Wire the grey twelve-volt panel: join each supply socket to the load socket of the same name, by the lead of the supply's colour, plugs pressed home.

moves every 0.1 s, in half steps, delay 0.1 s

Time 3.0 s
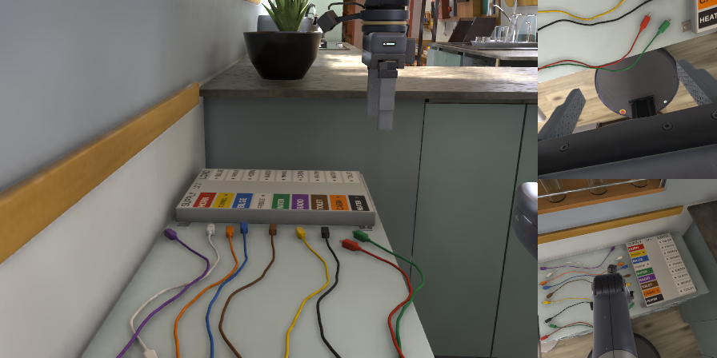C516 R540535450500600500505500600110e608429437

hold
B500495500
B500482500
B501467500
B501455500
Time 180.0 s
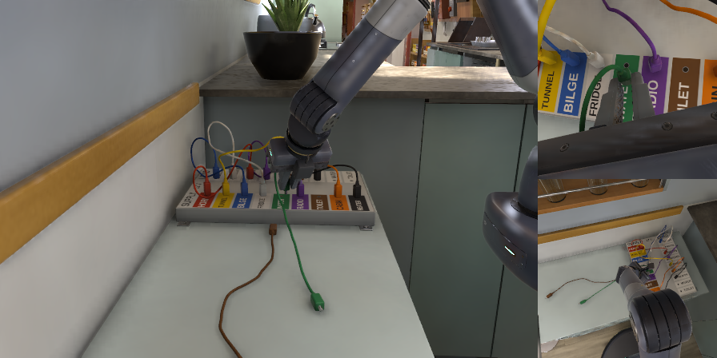C516 R506579507481577560595500530013e565463468

R495500520
R499500510
R499500504
hold
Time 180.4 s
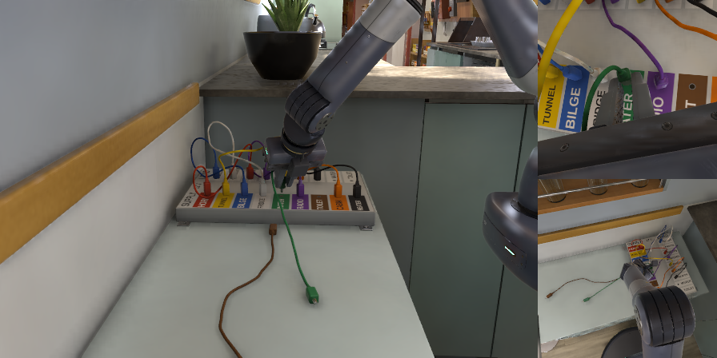C516 R505579511481577560595500530013e564464471

hold
R502498500
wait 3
R502500498
hold
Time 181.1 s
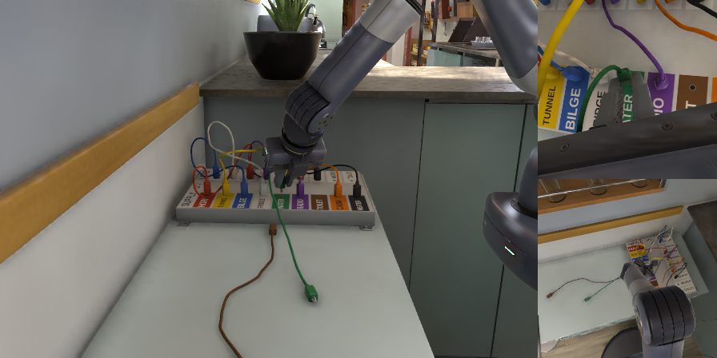C516 R505579511481577560595500530013e564464471

hold
hold
R502504502
R501512504
R501514504
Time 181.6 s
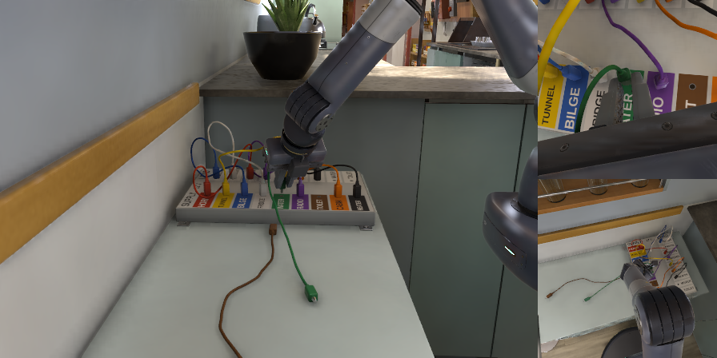C516 R505580511481577560595500530013e563464471

R502512502
R502512500
R502514498
R502512498500500500500
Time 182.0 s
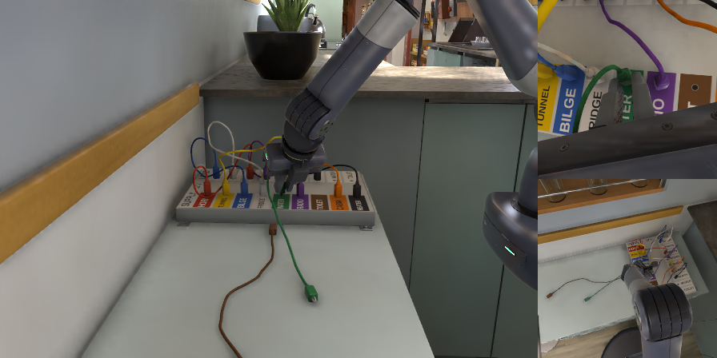C516 R505582512481577561595500530013e562466471

hold
hold
R502512500
R502516500
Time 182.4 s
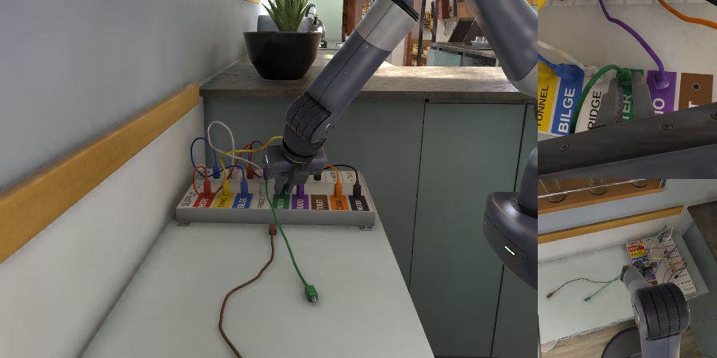C516 R505583512480576562595500530013e561466471

R502516500
R502514500
R502516500
R502514500
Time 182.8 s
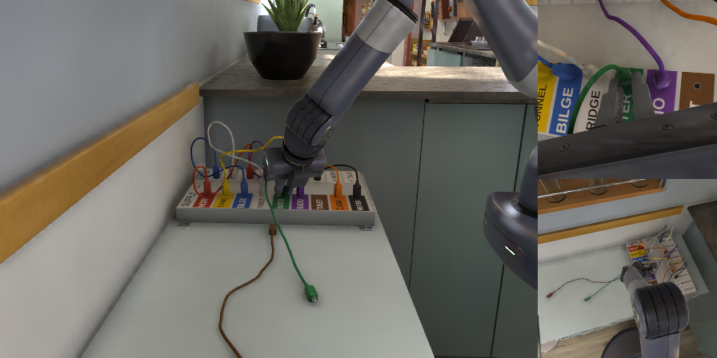C516 R505584512480576562595500530013e560467471

R502510500
R502504500
R502500500
R502498500
hold
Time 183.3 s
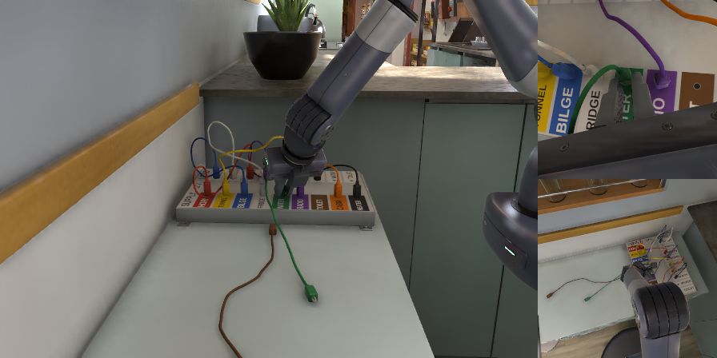C516 R505584512480577561595500530013e561467471

hold
R502498500500502500510
R502498500500502500506
hold
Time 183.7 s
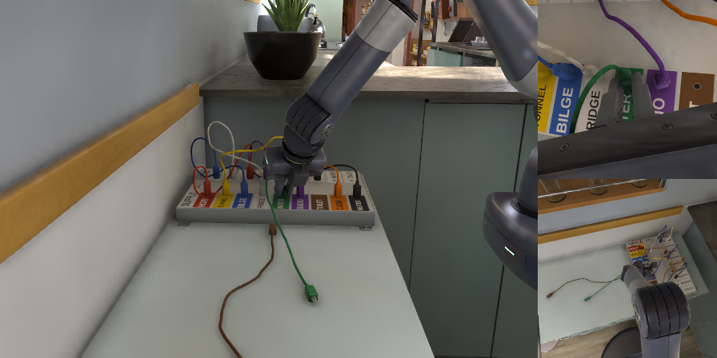C516 R505584512481577561595500530015e561467471

hold
R500496498
R503494494
R506488487
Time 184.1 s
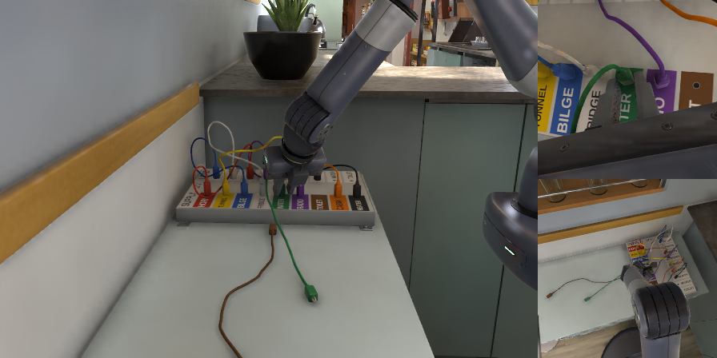C516 R505583511481577561596500530019e561467471

R509480477
R510474467498500500500
R513470457492500499500
R514470451484500498504
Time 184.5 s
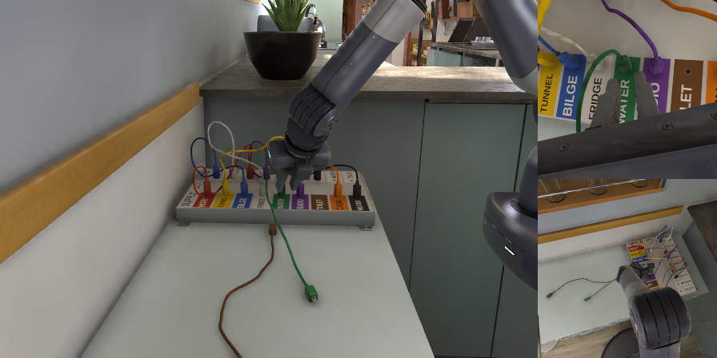C516 R507579505481578560596500530019e564464468

R515474447472502496500
R513484445462502495500
R511490443456502494500
R508496438456502494500
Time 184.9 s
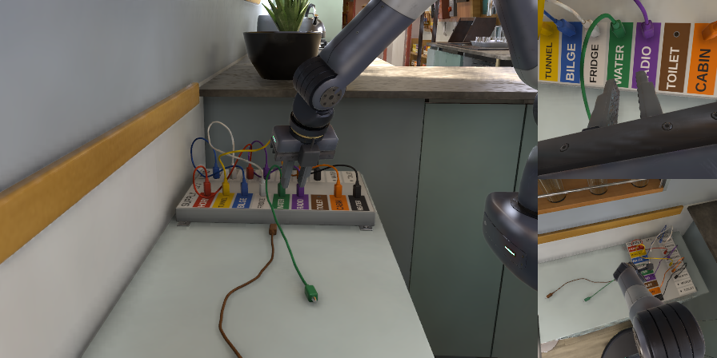C516 R510574493484590541596504528023e572457467

R508500438457502492500
R508502438455502492500
R508504438455502492500
R506506440457504490500
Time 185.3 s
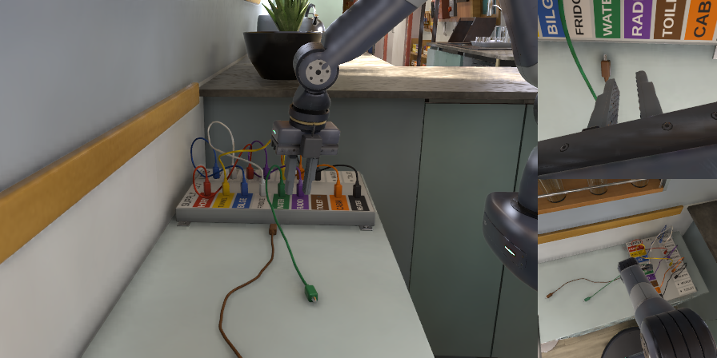C516 R511574480489599510597508525023e576455468

R508508440457504490500
R508508438457502490500
R506506438457502490500
R506508438457502490500
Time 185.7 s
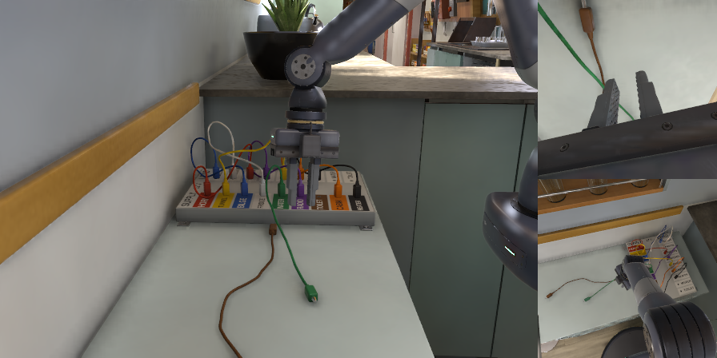C516 R512576466497598479598508520023e573457471

R506508440457502488500
R508508440457504488500
R507506444457504488500
R506504450457502488500
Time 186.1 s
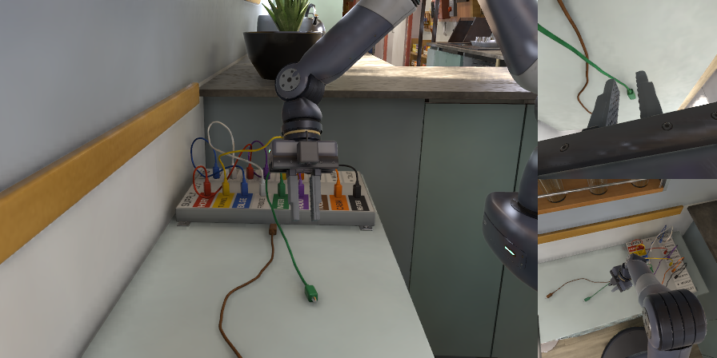C516 R514577453504586450599505516023e567462474

R505504458457500488500
R504502470465500490500
R502500482475502493500
R503500490484500496500
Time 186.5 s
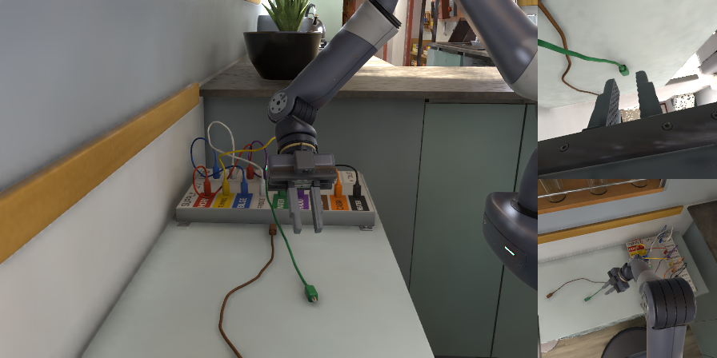C516 R514578445510568428599501515023e559470477

R502498498492500497500
hold
hold
R502500500
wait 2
R502500500
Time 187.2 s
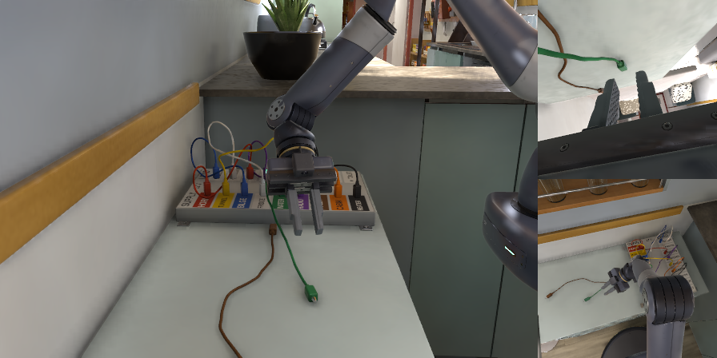C516 R514578444511564424599500514023e557472479

hold
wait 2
R501502492
R502504482
R502506470500498500500
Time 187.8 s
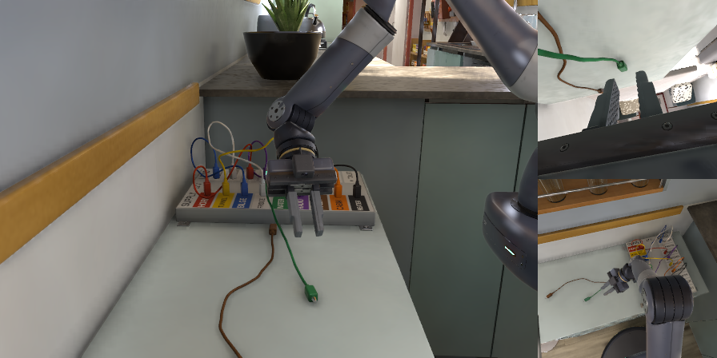C516 R514579443511564424599500514023e557472479

R499510460
R498512451500496502500
R498512449
R498514449500498500500
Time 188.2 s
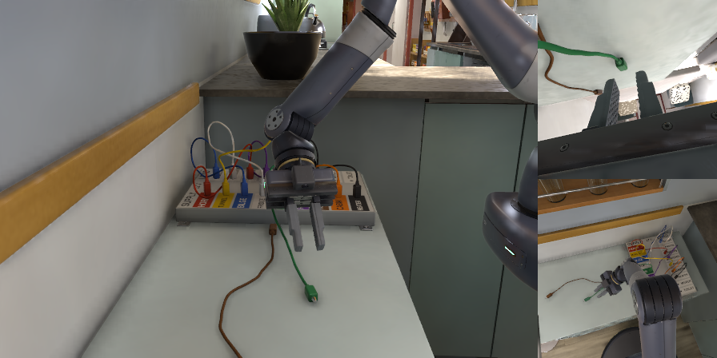C516 R514581434512564424599501517023e555474474

R500516450500498500500
R502518454500498500500
R501522460
R502524470
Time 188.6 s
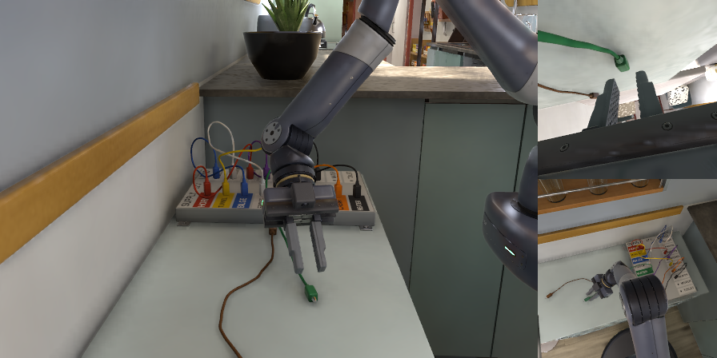C516 R514585423514565425598500518023e552476467

R502524484
R503520492
R502512498
R502504502
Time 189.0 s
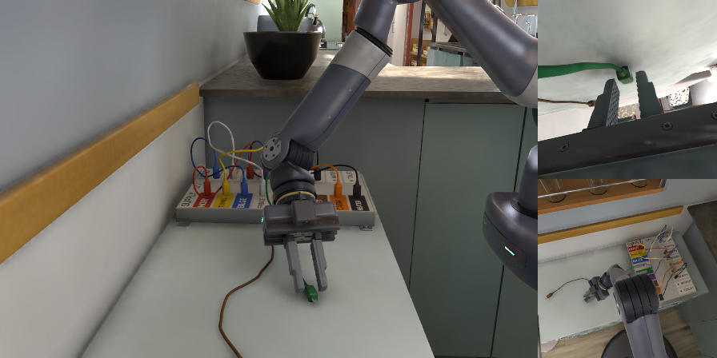C516 R514590420514564425598500518023e549480464

R502500502
hold
R502498500500498500477
hold
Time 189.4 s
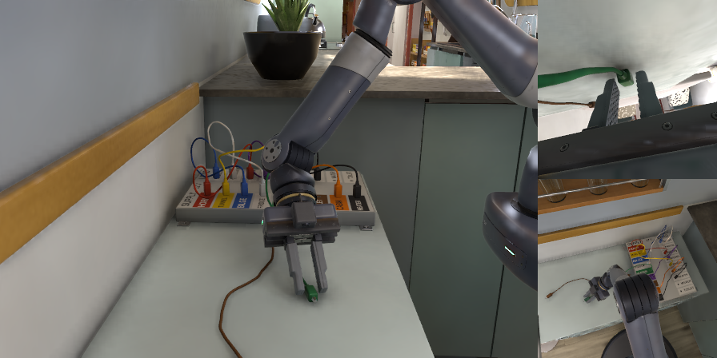C516 R514591420514564425598500518023e549480464

hold
hold
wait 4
R500498502
hold
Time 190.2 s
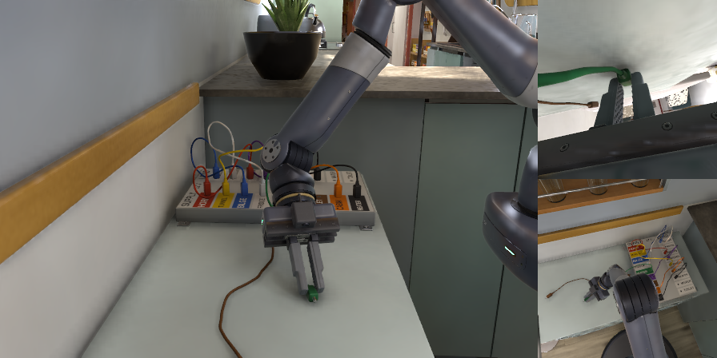C516 R514591420514564425598500519013e549480464

R502498502
hold
hold
R502486500
R502470500500500502500
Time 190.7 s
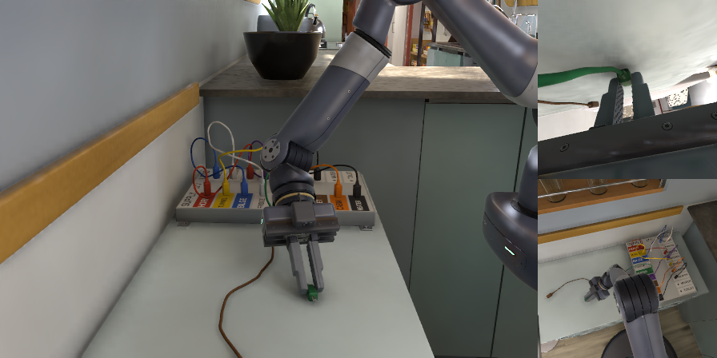C516 R514591420514564425598500519013e549480465

R503444506499498506500
R504422517500496512500
R509408543503490525500
R515406569505484537500
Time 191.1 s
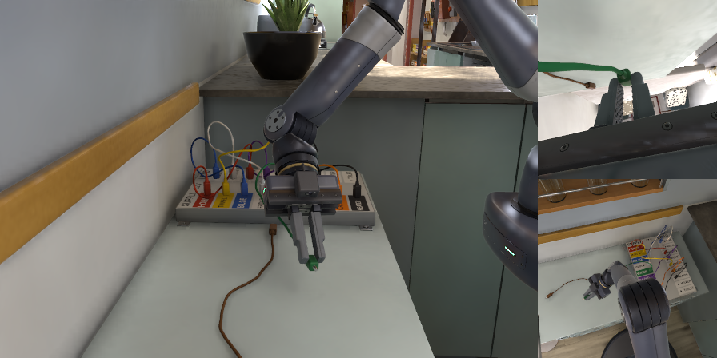C516 R514577423511566425598507521013e555472465

R517410587507480543500
R520416597508478545500
R521420602510478546500
R519424603511476544500
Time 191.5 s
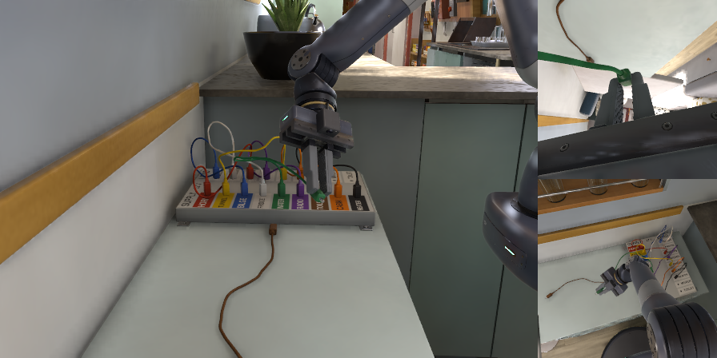C516 R518558442499571430586537536013e574456472

R521430605513476544500
R523436608515476544500
R524440610517476542500
R526444614519474541500
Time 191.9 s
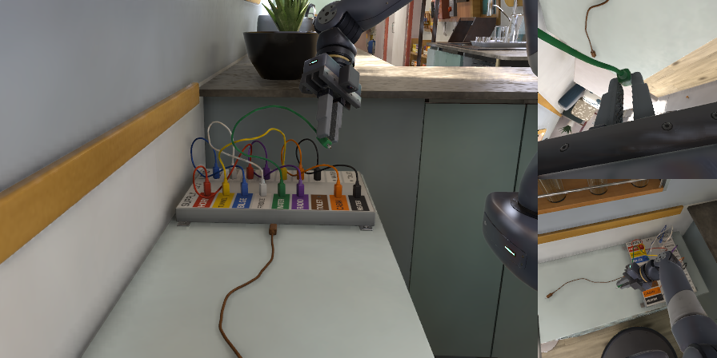C516 R523543465485575436562558554013e591448477

R530452617521474541500
R533460619521474541500
R533468621523474539500
R535476621525474538500
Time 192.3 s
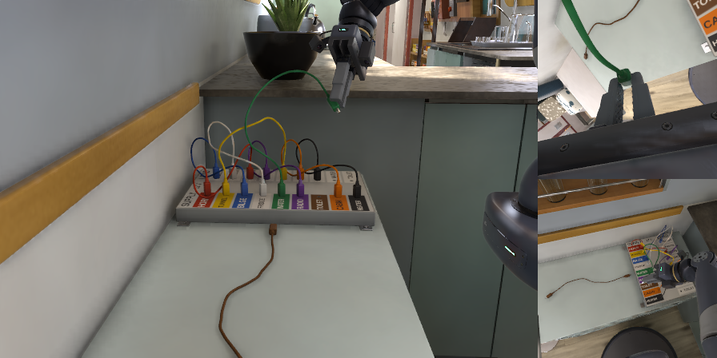C516 R529533491473578444530563572013e602445479

R539484624527474538500
R539492624528474536500
R539500624528472534500
R541510622530472532500
